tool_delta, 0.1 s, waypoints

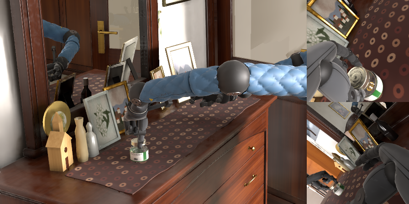R 166 576 1847, -37 4 -93, -93 1 37, 83, tips 17 -3 124, 28 96 125, 6 97 125, -13 40 67. L -79 618 1559, 0 100 0, 31 1 -95, 21, tips 10 -25 122, 27 -81 124, 6 -44 70, -13 -40 61. Camera 688, -2 30 95, 100 5 0

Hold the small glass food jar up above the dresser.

R499501500500500500501t500500500i500500500m500500500r500500499 L500500500500500499485t515454477i495560469m500500497r500500497
